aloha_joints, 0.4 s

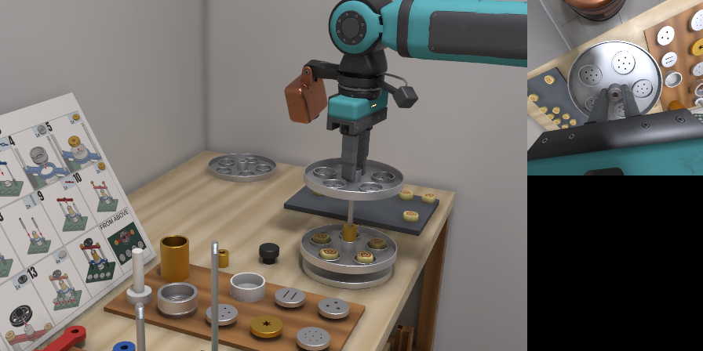R joints 31 -6 98 0 87 0, 519 -280 172, 0 0 -100, 53 85 0, 23. Camera 623 743 536, 3 -94 -35, -100 -4 2
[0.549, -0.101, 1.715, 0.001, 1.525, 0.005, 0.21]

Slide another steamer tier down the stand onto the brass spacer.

[0.549, -0.102, 1.743, 0.001, 1.497, 0.005, 0.00]
